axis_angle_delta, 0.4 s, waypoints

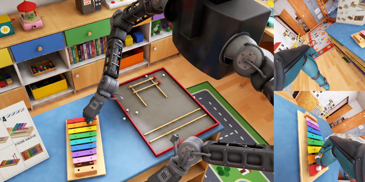R 461 -225 62, 20 -26 -94, 88 48 5, 1, tips 15 35 124, 16 59 125, 7 45 63, -10 42 56. L 429 319 239, 0 0 -100, -100 0 0, 96, tips 15 12 123, 21 -106 124, 4 -106 125, -13 -107 122. Camera 716 664 1171, -36 -61 -71, -86 50 1

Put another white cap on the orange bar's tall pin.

right position: 0.0 0.0 0.0; gripper: 0.6; thumb: 0.0 -0.4 0.0; index: 0.0 0.5 0.0; middle: 0.0 0.0 0.0; ring: 0.0 0.0 0.0
left position: 0.0 0.0 0.0
